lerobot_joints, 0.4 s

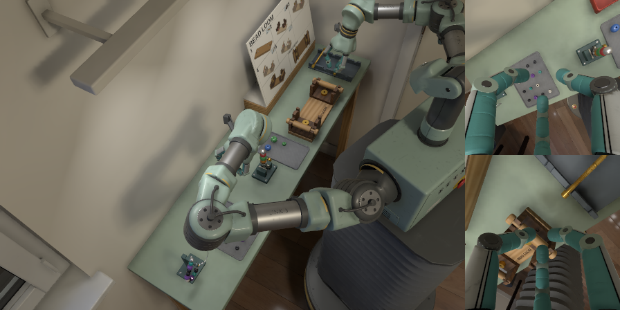R joints 89 49 -98 83 -104 83 -22, 566 -283 108, 6 24 -97, -85 -49 -18, 19, tips 0 -19 145, 15 8 145, -15 8 145. L joints 131 66 -118 137 -125 101 -33, 405 324 261, 35 11 -93, 34 -94 2, 42, tips 0 29 147, 25 -14 147, -25 -14 146. Torso joints 386. Base. Camera -197 658 1309, 49 -27 -83, -62 -78 -11
{"right_j1.pos": 89.0, "right_j2.pos": 48.7, "right_j3.pos": -98.0, "right_j4.pos": 83.4, "right_j5.pos": -104.1, "right_j6.pos": 83.4, "right_j7.pos": -22.3, "right_grip.pos": 13, "right_thumb_x.pos": 0.0, "right_thumb_y.pos": -18.7, "right_thumb_z.pos": 145.3, "right_index_x.pos": 14.6, "right_index_y.pos": 8.3, "right_index_z.pos": 144.6, "right_middle_x.pos": -14.8, "right_middle_y.pos": 8.5, "right_middle_z.pos": 144.6, "left_j1.pos": 131.0, "left_j2.pos": 66.4, "left_j3.pos": -117.7, "left_j4.pos": 136.9, "left_j5.pos": -124.6, "left_j6.pos": 100.9, "left_j7.pos": -33.3, "left_grip.pos": 29, "left_thumb_x.pos": 0.0, "left_thumb_y.pos": 29.1, "left_thumb_z.pos": 146.6, "left_index_x.pos": 24.6, "left_index_y.pos": -14.3, "left_index_z.pos": 146.9, "left_middle_x.pos": -25.4, "left_middle_y.pos": -14.5, "left_middle_z.pos": 146.5, "t1.pos": 386.2, "forward.pos": 0.0, "left.pos": 0.0, "turn_left.pos": 0.0}

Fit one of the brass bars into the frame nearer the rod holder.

{"right_j1.pos": 88.3, "right_j2.pos": 51.1, "right_j3.pos": -96.2, "right_j4.pos": 84.8, "right_j5.pos": -110.3, "right_j6.pos": 82.8, "right_j7.pos": 32.7, "right_grip.pos": 18, "right_thumb_x.pos": 0.0, "right_thumb_y.pos": -20.7, "right_thumb_z.pos": 146.3, "right_index_x.pos": 18.6, "right_index_y.pos": 10.3, "right_index_z.pos": 146.6, "right_middle_x.pos": -17.8, "right_middle_y.pos": 10.5, "right_middle_z.pos": 146.6, "left_j1.pos": 131.1, "left_j2.pos": 66.3, "left_j3.pos": -117.7, "left_j4.pos": 136.9, "left_j5.pos": -124.6, "left_j6.pos": 101.0, "left_j7.pos": -33.3, "left_grip.pos": 29, "left_thumb_x.pos": 0.0, "left_thumb_y.pos": 29.1, "left_thumb_z.pos": 146.7, "left_index_x.pos": 24.9, "left_index_y.pos": -14.4, "left_index_z.pos": 147.0, "left_middle_x.pos": -25.4, "left_middle_y.pos": -14.0, "left_middle_z.pos": 146.7, "t1.pos": 385.7, "forward.pos": 0.0, "left.pos": 0.0, "turn_left.pos": 0.0}
